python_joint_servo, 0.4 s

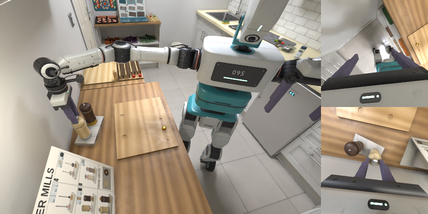R joints 111 73 -106 47 -88 97 -147, 410 -684 178, 0 0 -100, 87 50 0, 41. L joints 145 35 -106 102 137 -98 65, 345 140 382, 0 0 -100, 0 -100 0, 128. Torso joints 393. Base. Camera 761 -215 719, -69 -13 -71, -23 97 4
right.servo_j([1.932, 1.278, -1.851, 0.824, -1.542, 1.689, -2.558])
right.gripper.move(0.041)
left.servo_j([2.530, 0.603, -1.843, 1.785, 2.387, -1.714, 1.132])
left.gripper.move(0.128)
torso.move(0.393)
base.move(0.000, 0.000, 0.000)

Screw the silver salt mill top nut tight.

right.servo_j([1.921, 1.274, -1.835, 0.817, -1.547, 1.693, -2.865])
right.gripper.move(0.013)
left.servo_j([2.530, 0.603, -1.843, 1.784, 2.387, -1.715, 1.131])
